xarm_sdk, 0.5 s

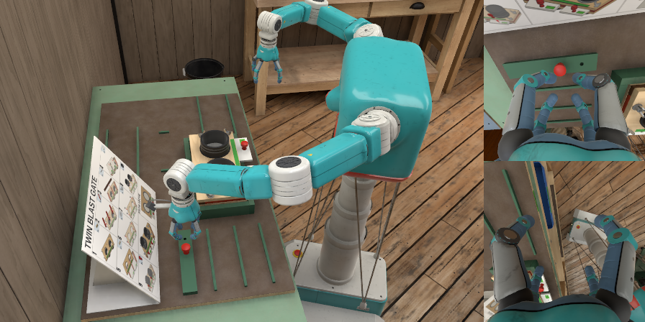R 402 -263 197, 0 0 -100, -87 50 0, 111, tips 0 -62 123, 62 0 123, 0 62 123, -62 0 123. L 506 490 115, -1 0 -100, 86 -51 -1, 37, tips 0 25 123, 25 0 123, 0 -25 123, -25 0 123. Base. Camera 207 1291 1135, 13 -73 -67, -98 -20 2
right.set_servo_cartesian([401.5, -263.3, 197.2, -180.0, -0.2, -119.8])
right.set_gripper_position(750)
right.move_thumb(0.0, -62.1, 122.8)
right.move_index(62.5, 0.0, 122.6)
right.move_middle(0.0, 62.5, 123.5)
right.move_ring(-61.9, 0.0, 122.8)
left.set_servo_cartesian([506.4, 490.4, 115.0, -179.7, 0.1, 59.6])
left.set_gripper_position(247)
left.move_thumb(0.0, 25.3, 123.3)
left.move_index(24.8, 0.0, 123.0)
left.move_middle(0.0, -24.8, 122.9)
left.move_ring(-25.2, 0.0, 122.9)
base.move(0.0, 0.0, 0.0)

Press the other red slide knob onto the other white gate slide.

right.set_servo_cartesian([401.3, -263.4, 197.2, -180.0, -0.3, -119.8])
right.set_gripper_position(752)
right.move_thumb(0.0, -62.9, 122.8)
right.move_index(62.6, 0.0, 122.6)
right.move_middle(0.0, 62.3, 123.3)
right.move_ring(-62.4, 0.0, 123.5)
left.set_servo_cartesian([508.3, 499.7, 84.2, -179.4, -0.1, 60.9])
left.set_gripper_position(248)
left.move_thumb(0.0, 24.8, 123.3)
left.move_index(24.9, 0.0, 123.0)
left.move_middle(0.0, -24.9, 122.8)
left.move_ring(-25.4, 0.0, 122.9)
